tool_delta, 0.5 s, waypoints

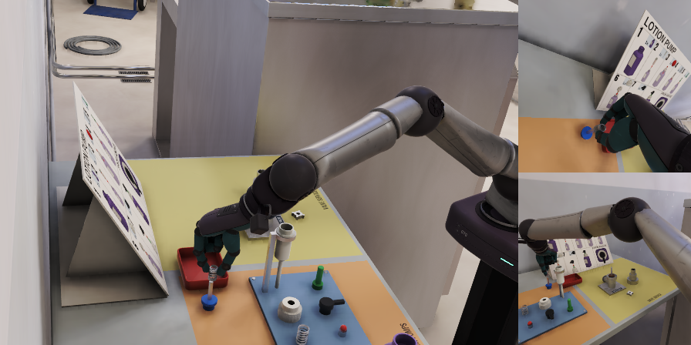R 1 727 957, 0 100 0, -97 0 23, 4, tips 15 32 124, 16 59 125, 6 45 62, -10 43 56, -22 41 51. Base. Camera 821, 6 48 88, 99 -11 0

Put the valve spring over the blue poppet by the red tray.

R500501532501500501496t501507498i501493498m500500500r500500500l500500500 B500499500
